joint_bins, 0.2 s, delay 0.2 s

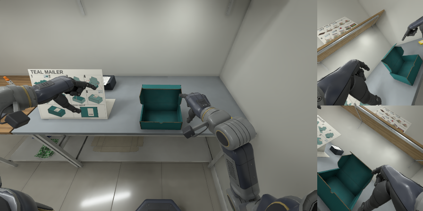R joints 37 26 -48 134 15 -79 12, 471 -110 1024, 52 16 -84, 80 25 55, 72, tips 15 -12 123, 15 106 124, 6 43 74, -10 40 66, -22 39 59. L joints 77 58 -39 118 88 -81 -10, 439 272 1104, 42 -25 -87, -73 47 -49, 58, tips 15 3 125, 15 -97 125, 6 -44 74, -10 -40 66, -21 -39 60. Torso joints 532. Base. Camera 114 1 1396, 71 0 -71, 1 -100 0

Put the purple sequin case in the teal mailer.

128 128 128 128 128 128 128 191 128 128 128 128 128 128 128 128 128 128 128 128 128 128 128 128 128 128 128 128 128 128 154 128 128 128 128 128 128 128 128 128 128 128 128 128 128 128 128 128 128 128
